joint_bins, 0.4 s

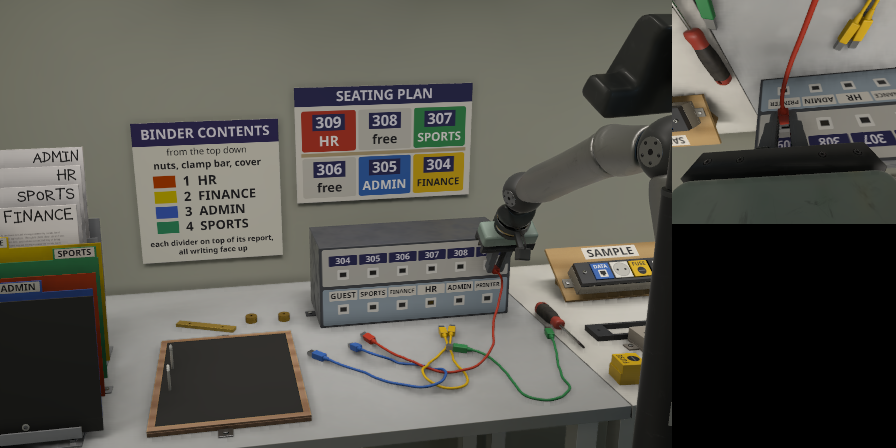R joints -3 12 9 105 -16 31 23, 606 88 127, 54 0 -84, 0 100 0, 14. Torso joints 313. Camera -736 636 625, 95 -15 -27, -16 -99 -1

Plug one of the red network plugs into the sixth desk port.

128 135 128 118 128 130 126 0 128
